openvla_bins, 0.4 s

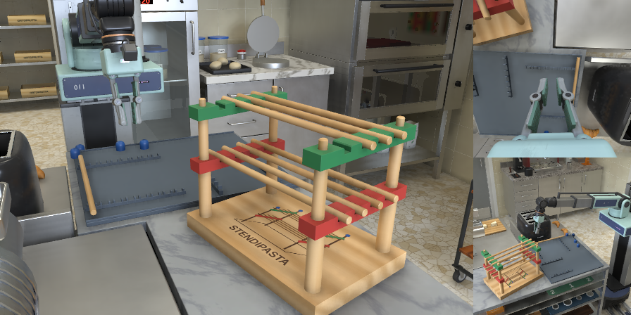R -216 -81 875, 9 98 18, -89 16 -43, 16. Base. Camera 437, 0 -93 -36

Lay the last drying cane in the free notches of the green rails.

72 152 173 129 137 130 42 128 128 128
